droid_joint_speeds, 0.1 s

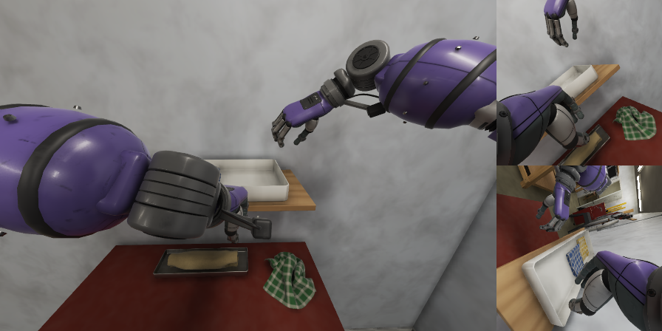R joints 128 38 -91 70 -52 67 100, 573 -115 525, 60 11 -80, -19 98 0, 30, tips 15 24 124, 21 69 126, 4 69 125, -12 70 122. L joints 131 36 -101 135 60 -77 94, 401 22 374, 24 -5 -97, -95 21 -24, 28, tips 15 -25 125, 21 -68 125, 4 -68 125, -13 -69 122. Torso joints 523. Base. Head 0 20. Camera 116 0 620, 94 0 -34, 0 -100 0

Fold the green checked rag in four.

[0.06, 0.00, 0.01, 0.00, 0.00, 0.02, 0.02, 0.69, 0.000, 0.000, 0.000, 0.000, 0.000, 0.000, 0.000, 0.000, 0.000, 0.000, 0.000, 0.000, -0.36, -0.10, -0.31, 0.02, -0.64, 0.25, 0.09, 0.71, 0.000, 0.000, 0.000, 0.000, 0.000, 0.000, 0.000, 0.000, 0.000, 0.000, 0.000, 0.000, -0.012, 0.000, 0.000, 0.00, 0.00, 0.00]
